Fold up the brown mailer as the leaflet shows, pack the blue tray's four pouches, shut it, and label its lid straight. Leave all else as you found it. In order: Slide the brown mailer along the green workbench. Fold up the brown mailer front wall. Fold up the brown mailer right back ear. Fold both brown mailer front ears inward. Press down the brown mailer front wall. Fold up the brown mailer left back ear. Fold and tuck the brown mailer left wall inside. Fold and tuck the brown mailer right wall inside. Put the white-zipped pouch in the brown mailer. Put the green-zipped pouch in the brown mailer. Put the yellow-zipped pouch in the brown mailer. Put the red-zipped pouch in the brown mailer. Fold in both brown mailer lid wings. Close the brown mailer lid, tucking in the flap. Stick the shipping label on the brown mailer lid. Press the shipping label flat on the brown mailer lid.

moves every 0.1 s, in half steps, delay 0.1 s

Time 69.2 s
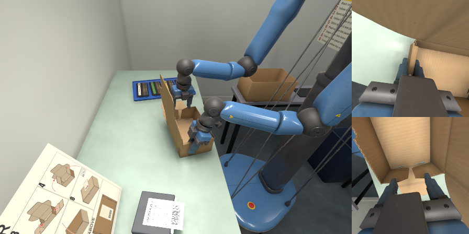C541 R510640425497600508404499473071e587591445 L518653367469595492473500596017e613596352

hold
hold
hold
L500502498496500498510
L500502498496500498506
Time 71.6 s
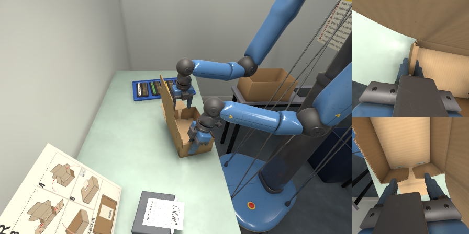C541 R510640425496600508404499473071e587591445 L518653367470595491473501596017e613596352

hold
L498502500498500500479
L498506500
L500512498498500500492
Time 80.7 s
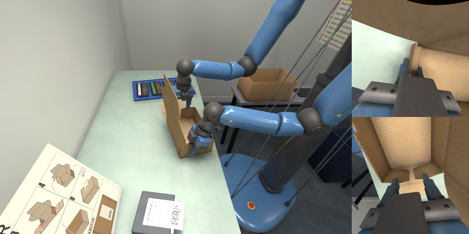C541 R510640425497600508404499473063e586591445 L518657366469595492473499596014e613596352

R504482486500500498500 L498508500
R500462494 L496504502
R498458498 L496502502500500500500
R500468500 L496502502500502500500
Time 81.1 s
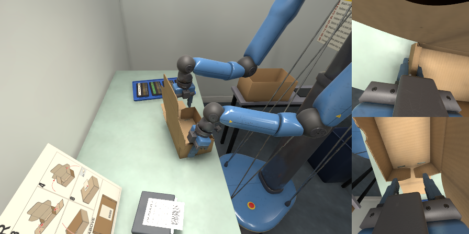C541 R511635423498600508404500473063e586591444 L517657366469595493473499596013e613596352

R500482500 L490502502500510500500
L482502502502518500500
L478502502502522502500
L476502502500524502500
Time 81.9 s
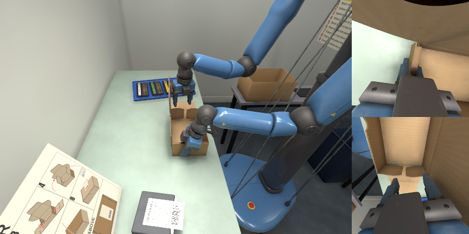C541 R511631423498600508404500473063e585591444 L510657367468595500498499600013e607595352

hold
R502490506496512500496 L498502500
R504484516490528498485 L496502502
R506490530482554496500
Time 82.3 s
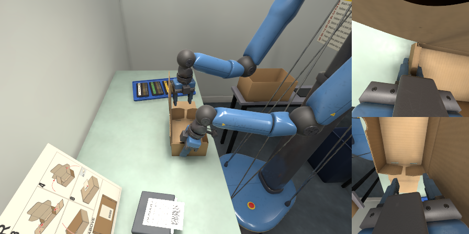C541 R511630424498600506402500479063e585591444 L510657367468595501499499600013e607595352

R507496542474576494473 L498504502
R507498548470586492500
R507498548470588492484
R505498548470590494500
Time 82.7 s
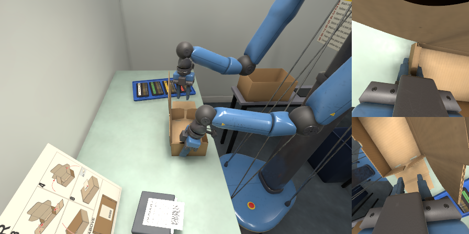C541 R513629433501599486407506536030e587592450 L510657367468595500499499600013e607595352

R503498550470590494488
R503498552468590491500 L500504500506498502500
R501500554468588491494 L500502500512498502500
R501504562466582491500 L500504500516500500500
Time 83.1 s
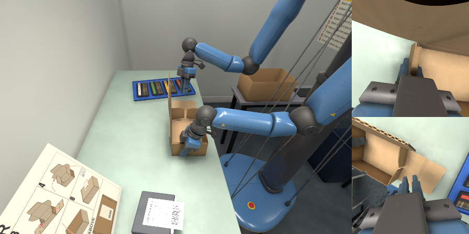C541 R513628445489593465452526584006e595595457 L510657367468595503499497600013e607595352

R501510572462574491495 L500504498516500500500
R499518582460552493500 L500504498514498500500
R499526588458530497500 L500502500512498502500
R497536586460516499500 L500502500508500502500
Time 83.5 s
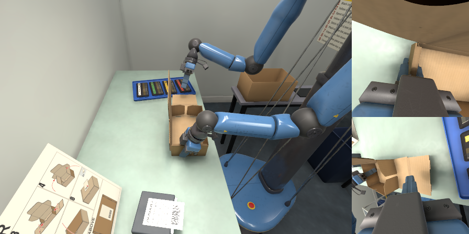C541 R514631461473581447496554584000e602596461 L510657366468594513499486599013e607595350

R495544576464506501500
R487554550474502502500
R484562522486500500500
R484556502494500500500
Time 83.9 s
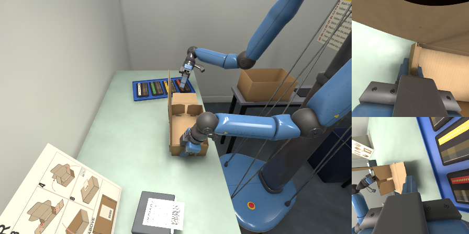C541 R511642475470565430500573568000e596593471 L510657366468594515500484599013e608595350

R488542496
R494524496
hold
R500500500500500500500
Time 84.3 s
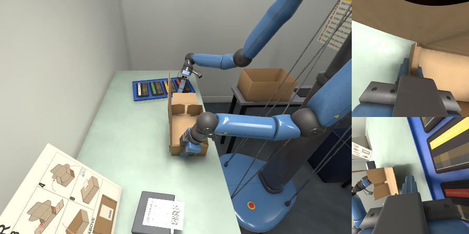C541 R509650475470564429500574567000e591592474 L510657366468593516500483599013e608595350

hold
hold
R500508492
R500516482
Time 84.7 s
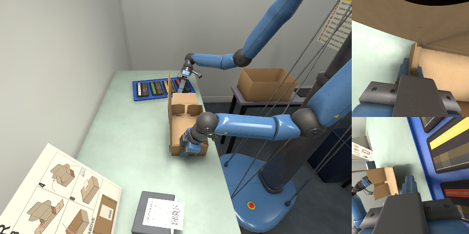C541 R509650475469564429500574567000e591592474 L510657366468593515500484599013e608595350

R498514472
R499508466
R501504464 L500504502492498502500
R500500470500500500525 L500504502484498502500
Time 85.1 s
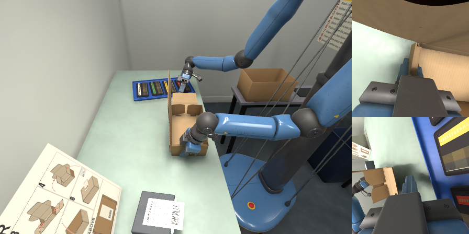C541 R509653468470564429500574567000e592592471 L509657366468594515499484599013e608595350

R500486476502500500500 L500504502480500502500
R500470480502500500540 L500504502482500502500
R500452478504500500540 L500504502490500502500
R500440470506500500540
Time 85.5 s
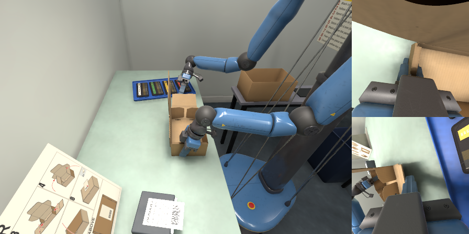C541 R509648463470565430500573568003e596594468 L509657367468595501499498600013e607595352

R501438460504500500540
R499444452502498500540
R499456442502498500530
R499468434500500500517
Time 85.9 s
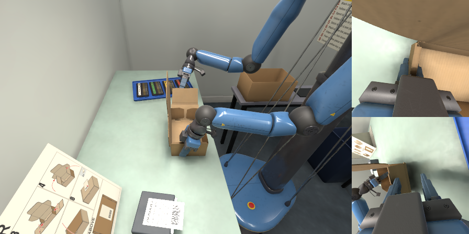C541 R509635454470567433499571571061e600596463 L509657367468595501499498600013e606595352

R499478428
R501486426496500500500
R501494432494500500500
R501502438
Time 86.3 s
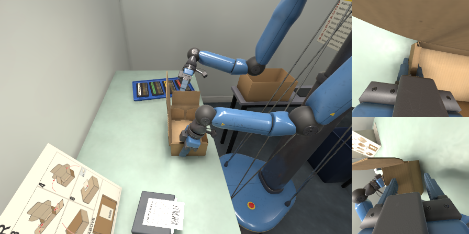C541 R510630438470567432500572570070e604597459 L509657367468595501499499600013e606595352

R499510444
R499516448
R501522454508500500500
R501528460520500500500
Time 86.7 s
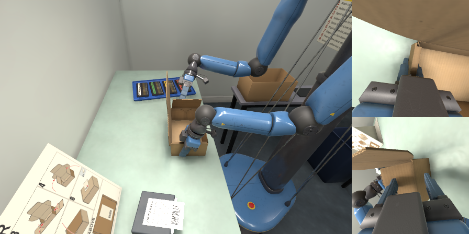C541 R510633426470566432500572570071e606597457 L509657367468595500499499600013e606595352

R500538470534500501500
R500544480544500501491
R500544488552498501500
R500544496556498501478
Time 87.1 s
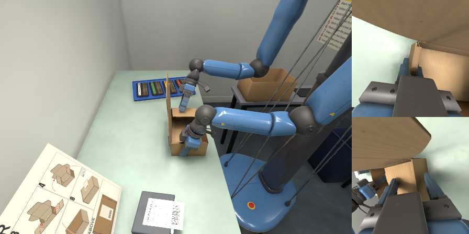C541 R510642420469583453500550587070e607597455 L509657367468595500499499600013e606595352

R500546502556500499500
R500544508552500499474
R500538512544500501500
R500534512534500501490
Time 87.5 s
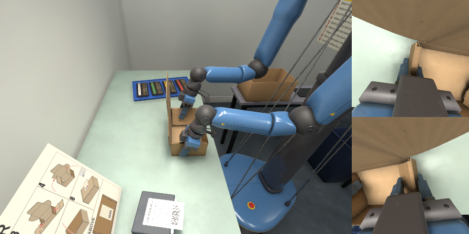C541 R510650421469595489499511599037e604597451 L509657367468595500499499600013e606595352

R498518514522500500484
R498506514510500500490
R498504518506500500490
R500504520506500500490
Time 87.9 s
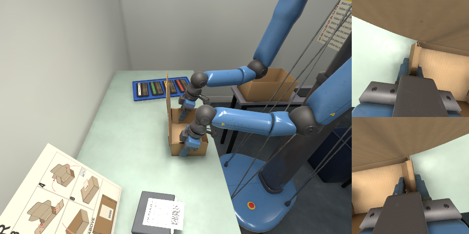C541 R510653422469595500499500600029e603596450 L509657367468595500499499600013e606595352

R500504518508502500500
R500504516510502498490
R498504512508500498490
R500506512508500500490
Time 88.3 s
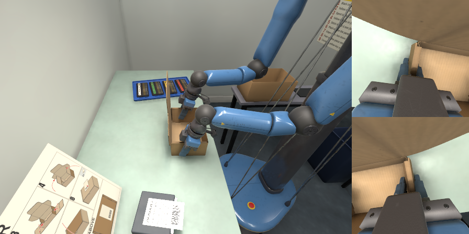C541 R510653424469595500499500600023e603596450 L509657367468595500499499600013e606595352

R500506510508500500490
R500506510508500500490
R500506510508502500490
R500506510508502498490
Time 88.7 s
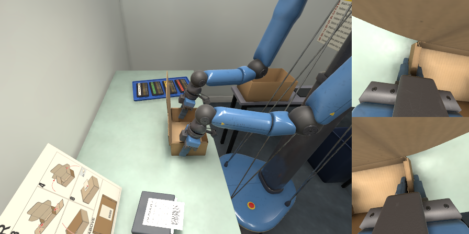C541 R510653424469595500499500600020e603596450 L509657367468595500499499600013e606595352

hold
hold
hold
R498500500500500500500
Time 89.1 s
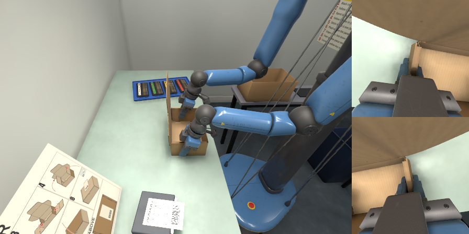C541 R510653424469595501499499600018e603596450 L509657367468595500499499600013e606595352

hold
R498500500502500500492
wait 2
R500500498500500500500
hold
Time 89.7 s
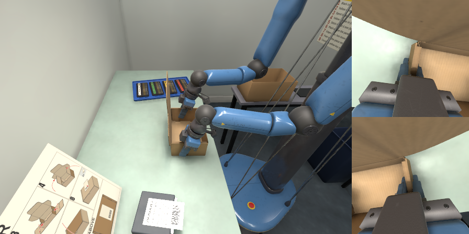C541 R510652424469595500499500600015e603596450 L509657367468595500499499600013e606595352

hold
hold
R498500500500500500510
R498500500500500500509
hold
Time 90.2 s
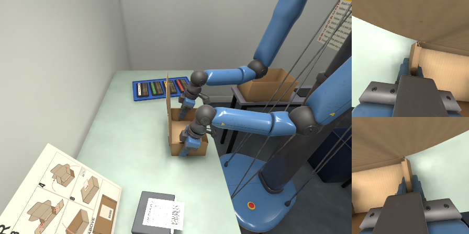C541 R510652424469595499499501600015e603596450 L509657367468595500499499600013e606595352

hold
R500504502502500500487
R498510506506500500500
R496516512510500500491
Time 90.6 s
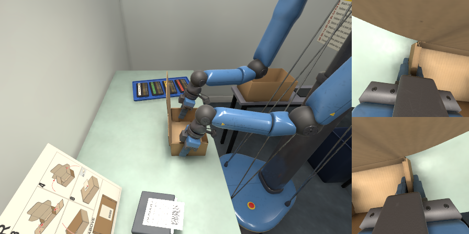C541 R510653424469595499499501600018e603596450 L509657367468595500499499600013e606595352

R496518512508500500491
R496520512506500498492
R496516510506500498492
R498512510
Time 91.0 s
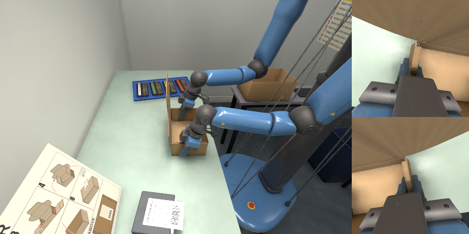C541 R509653424469595500499499600016e603596450 L510657367468595500498500600013e606595352

R498508510
R498506510
hold
hold
hold
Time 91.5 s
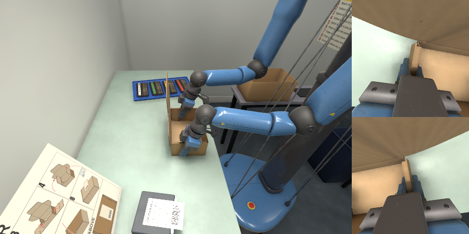C541 R509653424469595501498499600015e603596450 L509657367468595500498500600013e606595352

hold
hold
R498500500500500500500
hold
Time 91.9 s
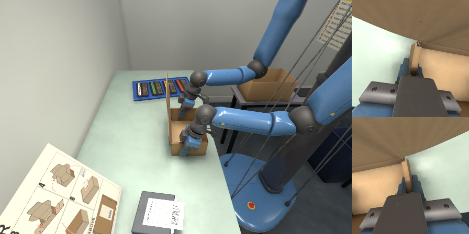C541 R509653424469595501498499600014e603596450 L509657367468595500498500600013e606595352

hold
hold
R500500500500500500500
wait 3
R498500500500500500510
R498500500500500500508
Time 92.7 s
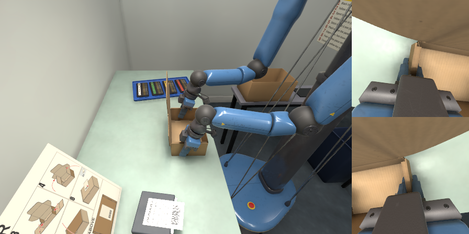C541 R509653424469595500498500600013e603596450 L509657367468595500498499600013e606595352

hold
hold
hold
hold
R500502500500500500489
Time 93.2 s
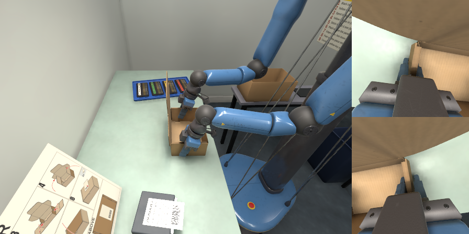C541 R509652424469595500498500600022e603596450 L509657367468595500498499600013e607595352

R500508504504500500500
R500514510508502500492
R500516510506502498492
R500518508506500498492
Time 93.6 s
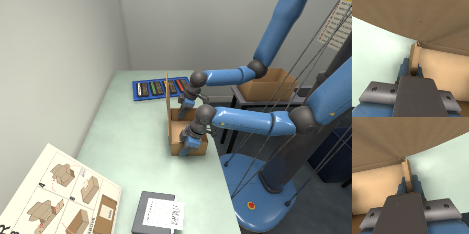C541 R509653424469595501499499600015e603596450 L509657367468595500498500600013e606595352

R500516508
R500514508
R500510508
R500506508
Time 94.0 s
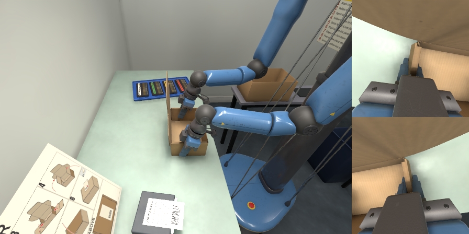C541 R509653424469595501498498600014e603596450 L509657367468595500498500600013e606595352

R500504508
hold
hold
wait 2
R500500500500500500500 L500500500500500500500
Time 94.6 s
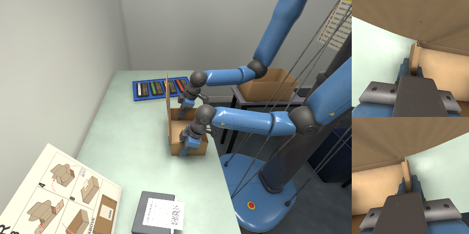C541 R509653425469595501498498600014e603596450 L509657367468595500498500600013e606595352

hold
hold
hold
R500500500500500500500
hold
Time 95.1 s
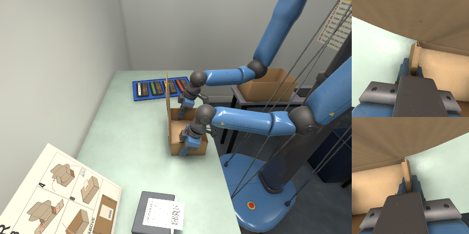C541 R509653425469595501498499600013e603596450 L509657367468595500498500600013e606595352

hold
hold
R500500500502500500505 L500500500500500500517
hold
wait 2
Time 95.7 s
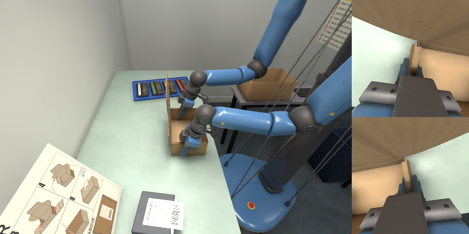C541 R509653425469595500498499600013e603596450 L509657367468595500498500600013e606595352

hold
hold
L500500500
R500508504 L500490500502500500500
R500518508 L498478500
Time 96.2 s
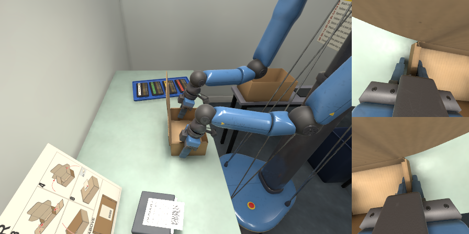C541 R509653425469595501498499600014e603596450 L509657367468595500498500600030e606595352

R498526508 L498460500
R498532508 L498442500500498500500
R498536508500500498500 L498426502
R500536508 L496420502
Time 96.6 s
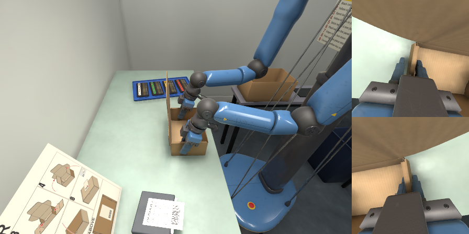C541 R509654425468595500498499600015e603596450 L510648367468595501498499600030e607595352

R500534506 L496434502
R502532506500500498500 L498454500
R502528504500500498506 L498478500
R502526506500500496504
